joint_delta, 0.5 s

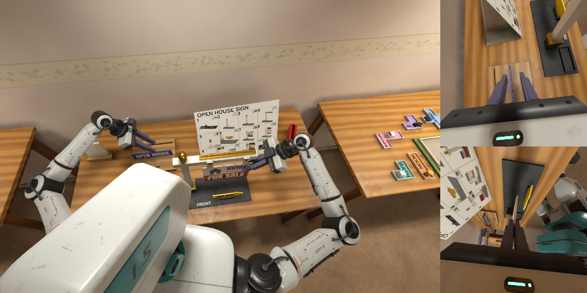R joints 64 60 -52 94 -58 91 -70, 427 -204 223, -18 70 -70, -97 -25 0, 4. L joints 62 55 -53 91 -85 83 -44, 521 238 156, 13 -48 -87, -96 -27 1, 35. Torso joints 285. Base. Camera 67 -122 1008, 50 4 -87, 11 -99 2

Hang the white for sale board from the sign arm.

R497502502500503498495517 B500500500
